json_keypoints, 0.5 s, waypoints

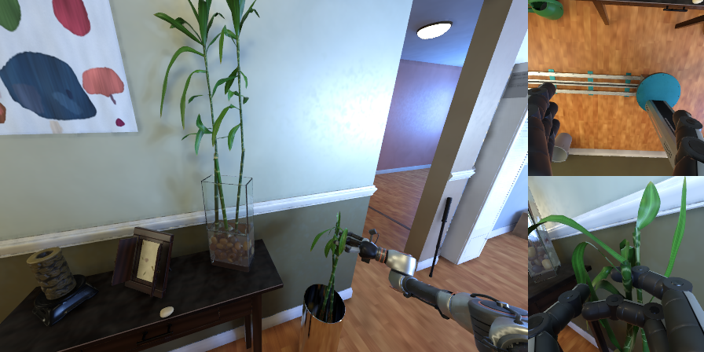R 689 -547 830, 77 63 2, 63 -76 -15, 0, tips 0 -39 145, 23 4 138, 0 -22 114, -23 5 138. L 355 449 1171, 0 0 -100, 0 -100 0, 126, tips 0 76 145, 23 -74 147, 0 -74 147, -23 -74 147. Base. Head -16 19. Camera 140 -26 1370, 91 -26 -33, -28 -96 0
{"right": {"points": [596.4, -623.2, 827.4, 682.8, -539.5, 831.5, 695.4, -554.8, 828.6], "thumb": [0.0, -39.2, 145.4], "index": [23.0, 4.0, 137.6], "middle": [0.0, -22.3, 114.3], "ring": [-23.0, 4.8, 137.7]}, "left": {"points": [354.7, 448.7, 1291.1, 354.9, 375.6, 1171.1, 354.7, 521.7, 1171.0], "thumb": [0.0, 75.7, 144.9], "index": [23.0, -74.1, 146.5], "middle": [0.0, -74.1, 146.5], "ring": [-23.0, -74.1, 146.5]}, "base": [0.0, 0.0, 0.000], "head": [-0.281, 0.331]}

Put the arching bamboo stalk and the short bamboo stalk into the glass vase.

{"right": {"points": [595.6, -622.2, 860.5, 680.1, -536.1, 865.0, 696.6, -556.1, 861.2], "thumb": [0.0, -36.2, 145.1], "index": [23.0, -6.3, 130.4], "middle": [0.0, -11.6, 124.4], "ring": [-23.0, -6.6, 130.1]}, "left": {"points": [354.6, 448.7, 1323.2, 354.8, 375.6, 1203.2, 354.6, 521.7, 1203.2]}, "base": [0.0, 0.1, 0.000], "head": [-0.278, 0.332]}
